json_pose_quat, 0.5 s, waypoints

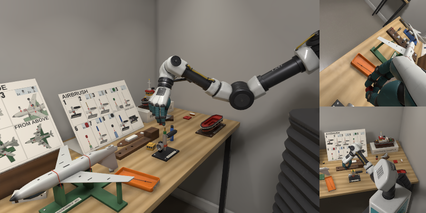R 583 -260 187, 0 0 -100, 43 90 0, 0, tips 14 40 123, 24 58 126, 6 49 123, -10 42 56, -22 42 51. Base. Camera 641 625 538, -5 -95 -31, -100 5 0
{"arm": {"position": [0.583, -0.260, 0.187], "rotation": [0.000, 0.220, 0.975, 0.001], "gripper": 0.000, "thumb": [0.014, 0.040, 0.123], "index": [0.024, 0.058, 0.126], "middle": [0.006, 0.049, 0.123], "ring": [-0.010, 0.042, 0.056], "little": [-0.022, 0.042, 0.051]}, "base": [0.000, 0.000, 0.000]}

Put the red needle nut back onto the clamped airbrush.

{"arm": {"position": [0.572, -0.313, 0.183], "rotation": [0.000, 0.049, 0.999, 0.001], "thumb": [0.018, 0.049, 0.120], "index": [0.021, 0.046, 0.122], "middle": [0.006, 0.050, 0.124], "ring": [-0.010, 0.042, 0.057]}}
